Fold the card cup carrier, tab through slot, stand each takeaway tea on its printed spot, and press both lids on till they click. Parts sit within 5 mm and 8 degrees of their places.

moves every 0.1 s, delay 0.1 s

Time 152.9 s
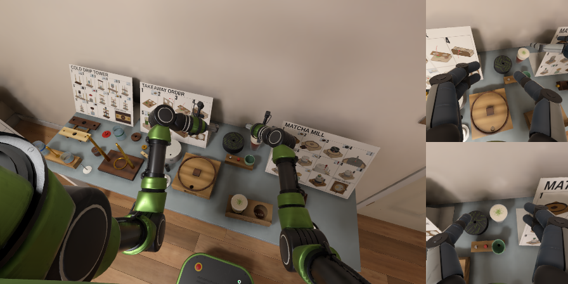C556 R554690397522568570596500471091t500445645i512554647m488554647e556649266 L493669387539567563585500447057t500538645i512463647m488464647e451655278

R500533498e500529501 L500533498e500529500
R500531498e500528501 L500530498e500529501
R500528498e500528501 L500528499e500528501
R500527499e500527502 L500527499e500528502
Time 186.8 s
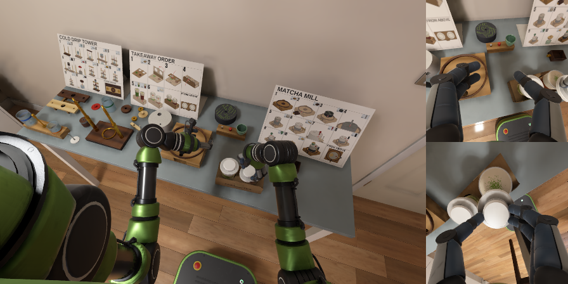C556 R535684340500600500568500427039t500470645i512527646m488526646e553656244 L488668367539567563585500447058t500538646i512463647m488463647e449657259

R523517520
R520520517
R512521510
R506520504
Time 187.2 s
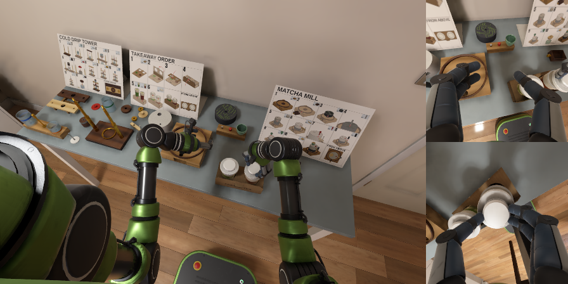C556 R541689344500600500568500427040t500470645i512527646m488526646e554655248 L488668367539567563585500447058t500538646i512463647m488463647e449657259

R502516500
R501512499
R500511499
R500513499
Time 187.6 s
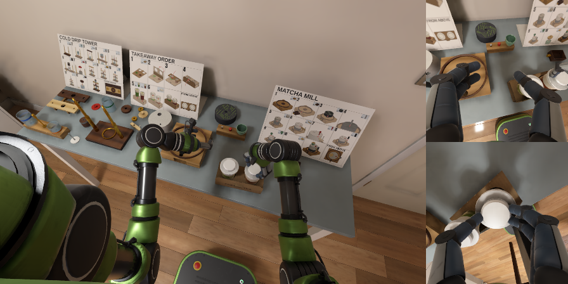C556 R541693345500600500568499427042t500467645i512528646m488526645e555655248 L488668367539567563585500447058t500538646i512463647m488463647e450657259

R500510500
hold
hold
hold
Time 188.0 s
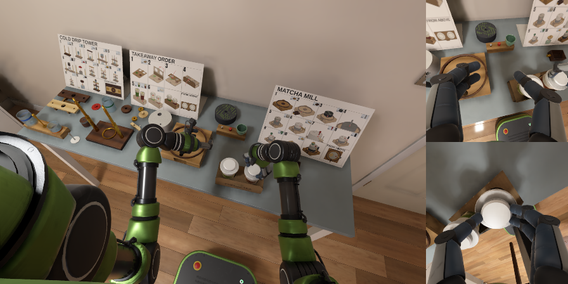C556 R541694346500600501568500427044t500467645i512530646m488528646e555655248 L488668367539567563585500447058t500538646i512463647m488463647e450657260

R501504499
R501501499t500511498i500491499m500491499
R501500499t500504500i500497500m500497500
R501499499t500499500i500501500m500501500
R500499498t500498500i500502500m500502500
